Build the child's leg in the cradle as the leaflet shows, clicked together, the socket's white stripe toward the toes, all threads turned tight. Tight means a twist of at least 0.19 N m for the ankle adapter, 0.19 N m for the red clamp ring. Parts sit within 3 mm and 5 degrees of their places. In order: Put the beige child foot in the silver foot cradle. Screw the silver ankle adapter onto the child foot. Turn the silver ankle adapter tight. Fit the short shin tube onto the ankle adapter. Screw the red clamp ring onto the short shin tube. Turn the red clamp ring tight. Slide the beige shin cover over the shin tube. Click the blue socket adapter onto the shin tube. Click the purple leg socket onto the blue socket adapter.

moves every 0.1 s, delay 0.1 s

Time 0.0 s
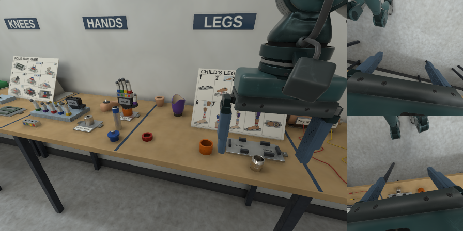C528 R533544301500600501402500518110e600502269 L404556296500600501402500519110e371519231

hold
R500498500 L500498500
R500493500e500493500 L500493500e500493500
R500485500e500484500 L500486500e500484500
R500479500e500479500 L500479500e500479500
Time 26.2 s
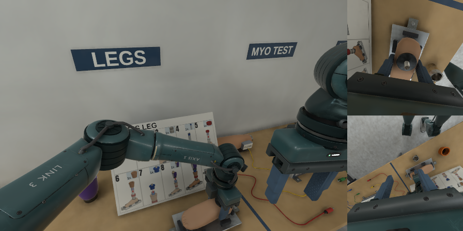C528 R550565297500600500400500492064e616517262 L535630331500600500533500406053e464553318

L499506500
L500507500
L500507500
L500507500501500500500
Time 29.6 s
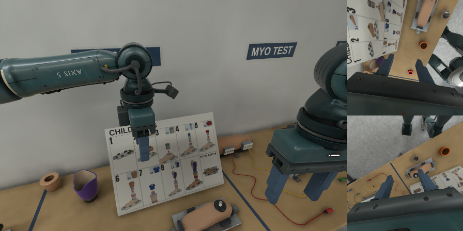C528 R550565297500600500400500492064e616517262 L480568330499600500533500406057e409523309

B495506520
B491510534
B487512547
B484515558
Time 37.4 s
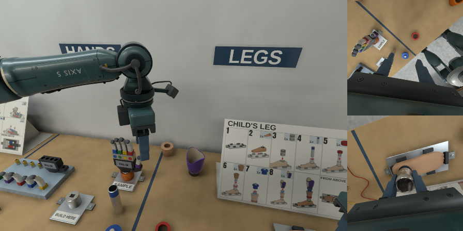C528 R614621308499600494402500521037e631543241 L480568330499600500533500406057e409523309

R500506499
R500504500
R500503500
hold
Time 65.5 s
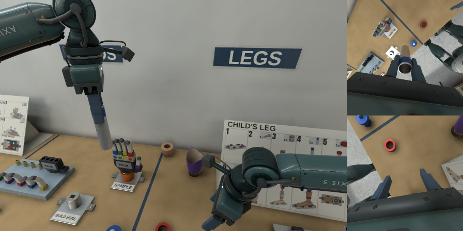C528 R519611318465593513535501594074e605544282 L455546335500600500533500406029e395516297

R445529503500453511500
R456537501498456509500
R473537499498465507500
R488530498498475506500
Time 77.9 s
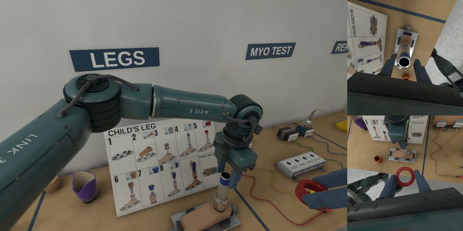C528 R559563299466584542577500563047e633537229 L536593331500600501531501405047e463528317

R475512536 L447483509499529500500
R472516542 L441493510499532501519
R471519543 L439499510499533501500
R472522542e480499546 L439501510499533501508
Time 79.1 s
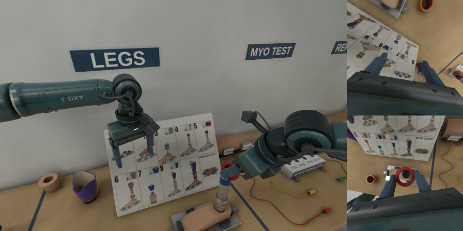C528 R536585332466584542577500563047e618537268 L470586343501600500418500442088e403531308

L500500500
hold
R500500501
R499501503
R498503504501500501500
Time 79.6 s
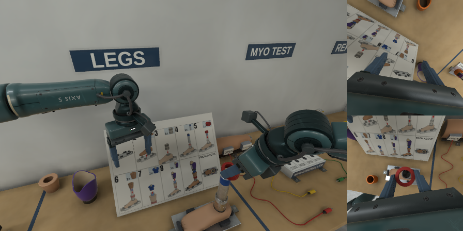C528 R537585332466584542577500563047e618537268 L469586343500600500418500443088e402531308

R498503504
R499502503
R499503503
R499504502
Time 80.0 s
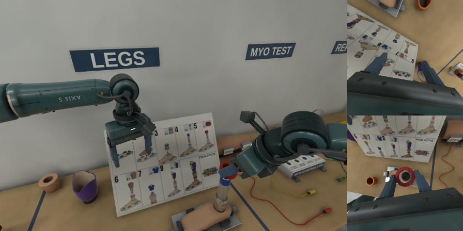C528 R536586334465583542577500563047e618538269 L469586343500600500418500443088e402531308

R500505501
R500506500
R500507500
R500508500
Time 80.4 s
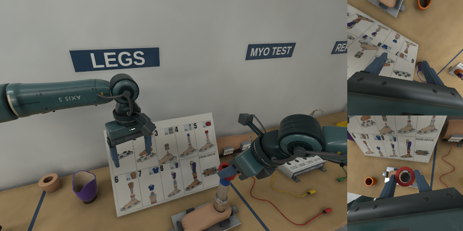C528 R536588334465584542577500563047e617539269 L469586343500600500418500443088e402531308

R500509500
R500510499
R500510499
R500508500
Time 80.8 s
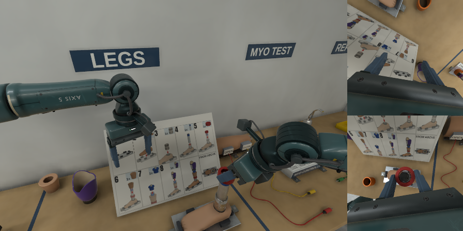C528 R536592334465584542577500564047e617541270 L469586343500600500418500443088e402531308

hold
hold
hold
R500511500
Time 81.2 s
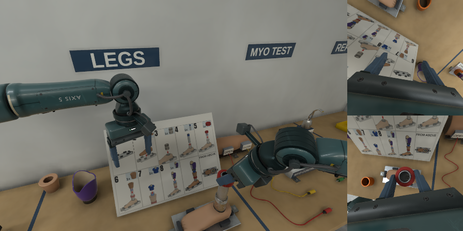C528 R536594334465584542577500563047e617542270 L469586343500600500418500443088e402531308

R500523500
R500527500e498510502
R500526500e498510502
R500526499e498510502
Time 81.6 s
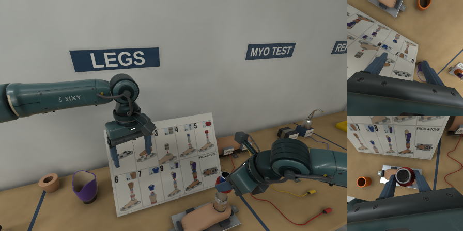C528 R535602334465583542577500563047e617546270 L469586343500600500418500443088e402531308

R500525499e499511501
R500517500
R500509500
R500504500
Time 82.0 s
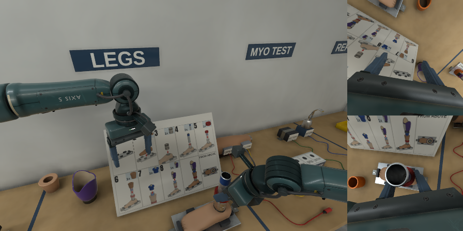C528 R535612334465583542577500564047e616550271 L469586343500600500418500443088e402531308

R500502500
R501501500
hold
hold
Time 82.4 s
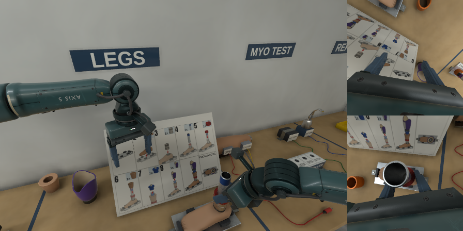C528 R535613334465583542577500564047e616551271 L469586343500600500418500443088e403531308

R501501501
R501502501
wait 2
R501503500500518499500e494511505
R502503501500536499500
R502503501500544499500
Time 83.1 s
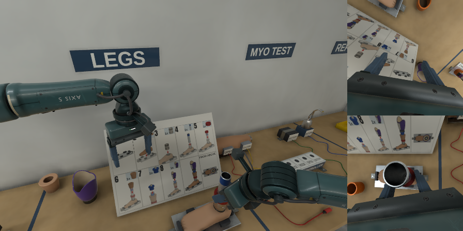C528 R535614334474583548588500548047e616553272 L469586343500600500418500443088e403531308

R502503501499550499500
R502503501499554499500e459516533
R502503500500555499500
R502503499500555499500e452508529
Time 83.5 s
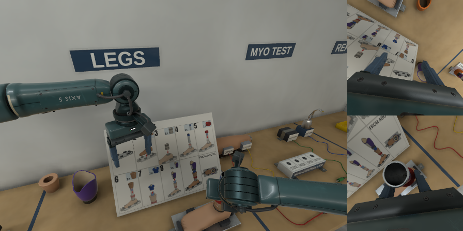C528 R536614334514584553597500475047e603560283 L469586343500600500418500443088e403531308

R501503499500555500500e450488529
R501503499499555500500e452474526
R501503499499555499500e455472520
R501503498500555499500e459475514
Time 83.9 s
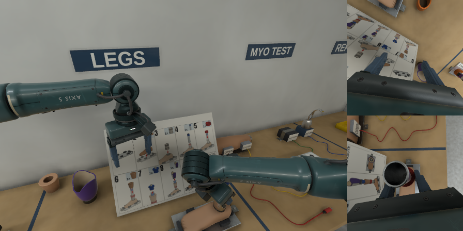C528 R536614334549584525546500411047e582556295 L469586343500600500418500443088e403531308

R501503497500555500500e464477510
R500502498500545500500e473482506 Le501498500
R500502499500523500500
hold
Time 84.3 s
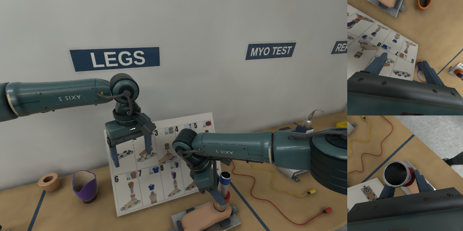C528 R537614333553583487476500403047e567546299 L469586343500600500418500443088e403531308

hold
hold
R500500500500500500500
hold
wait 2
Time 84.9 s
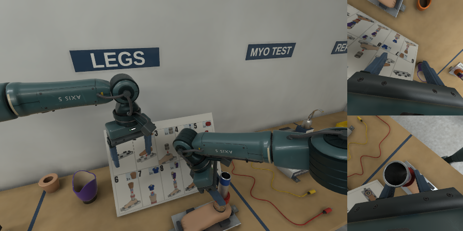C528 R536614333553584486475500403047e566546299 L469586343500600500418500443088e403530308

R500500500500500500514
hold
hold
hold
R500501501499493500500
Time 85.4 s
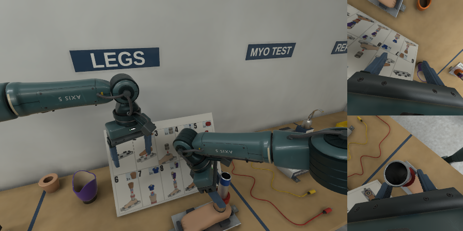C528 R537614333553584486475500403061e566546299 L469586343500600500418500443088e403530308

R500501501499471500500
R500501501500452501500
R500501501500445501500
R500501501500444500500
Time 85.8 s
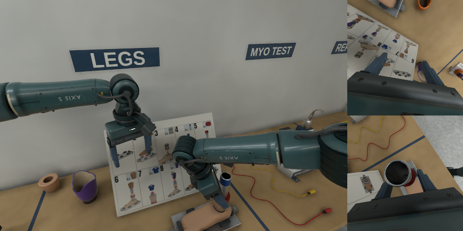C528 R537614334554584508515500401061e570542299 L469586343500600500418500443088e403530308

R499500501500444501500
R499500501500444501500e538482484
R499500500500444501500
R498500500499444500500e543486475
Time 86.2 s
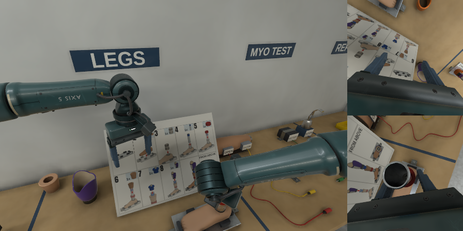C528 R536615334529583547585500448061e585534293 L469586343500600500418500443088e403530308

R498501500499444500500e541487472
R498501500500446501500e533485473
R498500499500453501500
R498500499499458501500e498471491
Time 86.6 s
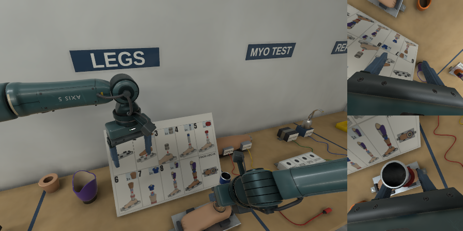C528 R536615334484584552596500529061e603528282 L469586343500600500418500443088e402530308

R498500499499466501500
R499498501501478501500e479473503
R499499501501486500500e491490502
R499500500500488500500
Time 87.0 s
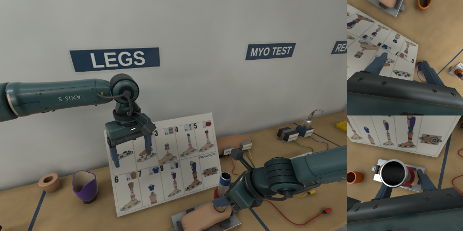C528 R536614334461584538570500572061e599515280 L469586343500600500418500443088e403530308

R499501499500487500500
R499500499500487500500
R499500499500484500500e528541490
R499500499500476500500e527552489
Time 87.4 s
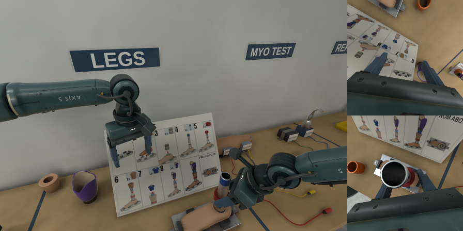C528 R535615334455584530555500583061e605523278 L469586343500600500418500443088e402530308

R501500500500470501500e518554492
R500500500500467501500e505549499 Le499502500
R500500499500459500500e492543508
R500500498501451500500
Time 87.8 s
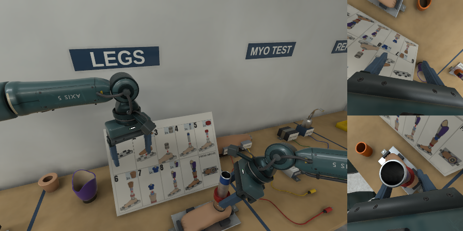C528 R535614334446584509516500599061e612545276 L469585343500600500418500443088e402531308

R500501498500446501500
R499499499500445501500
R500499499500455501500
R501500499500470500460
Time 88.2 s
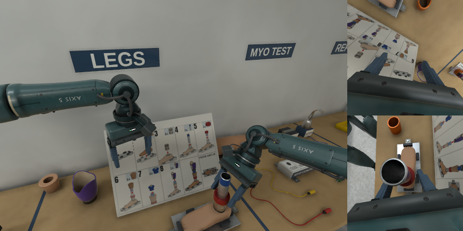C528 R535615333455583468442500581061e597555287 L469586343500600500418500443088e402531308

R501500500501485500460
R501500500501495500460
R501500500500500499460
R500500500500500499490
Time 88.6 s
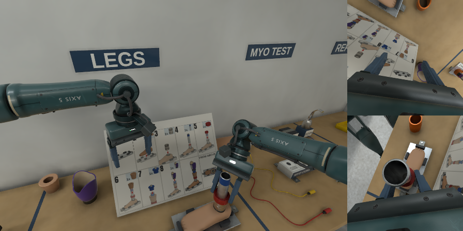C528 R535615333466583457421499561047e589555292 L469586343500600500418500443088e403531308

R500500500500500500490
R500500500500500500490
hold
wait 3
R500500501500524499500
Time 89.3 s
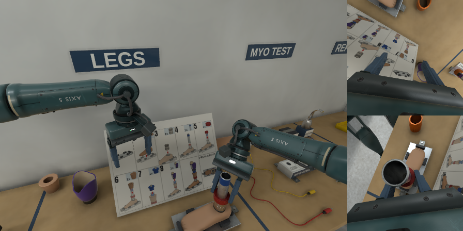C528 R535615333466583457421500561047e589555292 L469586343500600500418500443088e402531308

R500501501500548499500e547494473
R501501501500556499500
R501501501499556499500
R500500501499549500500e531485472
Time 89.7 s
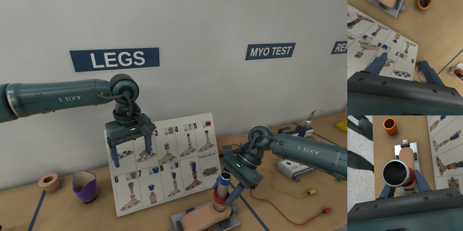C528 R535614334448584482466499594047e605553283 L469586343500600500418500443088e402531308

R501500501499542500500
R501501501499538500500
R501501501499534499500e503477496
R501501500499531499500e500480500 Le500500499
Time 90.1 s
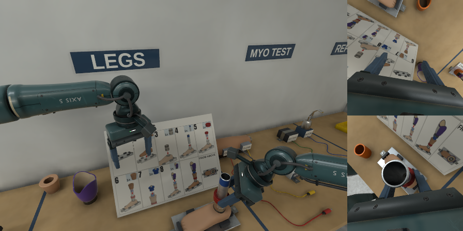C528 R535616334448583519533499594047e615547274 L469587343500600500418500443088e403531308

R501501500499529500500e502496498
R501501501499530500500
R501501501499532500500
R501501501500533500500
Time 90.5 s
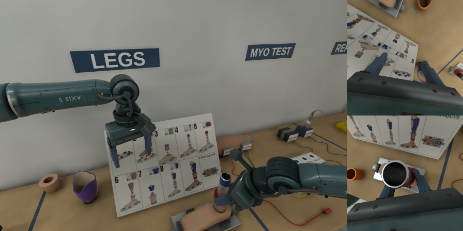C528 R535615334462584539571499570047e614542274 L469586343500600500418500443088e402531308

R501500501500535500500
R501501501500542500500e478515521
R501501501500550500500
R502500500500554500500e458513532
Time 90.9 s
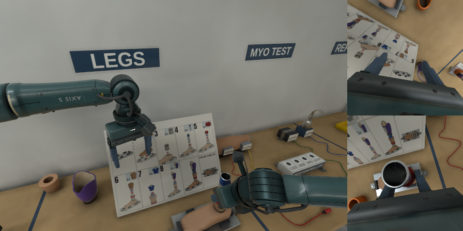C528 R535615334489583554598500521047e609548279 L469586343500600500418500443088e402531308

R502500500500556500500
R501500500500557500500
R501500499500557500500e452509522
R501501499500556500500e452490520
